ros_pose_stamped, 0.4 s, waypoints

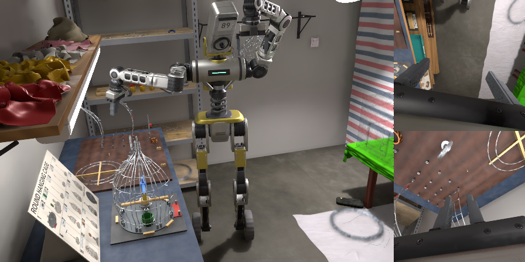R 271 -554 251, -8 -24 -97, 95 -32 0, 27. L 378 134 532, 0 0 -100, 0 100 0, 110. Base. Camera 1892 -114 791, -92 -1 -38, 1 100 -6
right_pose: {position: {x: 0.2705, y: -0.5540, z: 0.2507}, orientation: {x: 0.804, y: 0.580, z: -0.102, w: 0.076}}
right_gripper: {position: 0.0268}
left_pose: {position: {x: 0.3775, y: 0.1342, z: 0.5320}, orientation: {x: 0.000, y: 1.000, z: 0.000, w: 0.001}}
left_gripper: {position: 0.1100}
base: {forward: 0.0000, left: 0.0000, turn_left: 0.000}

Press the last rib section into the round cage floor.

right_pose: {position: {x: 0.2732, y: -0.5531, z: 0.2498}, orientation: {x: 0.804, y: 0.580, z: -0.104, w: 0.075}}
left_pose: {position: {x: 0.3787, y: 0.1355, z: 0.5313}, orientation: {x: 0.000, y: 1.000, z: 0.000, w: 0.000}}
base: {forward: -0.0057, left: 0.0001, turn_left: -0.016}
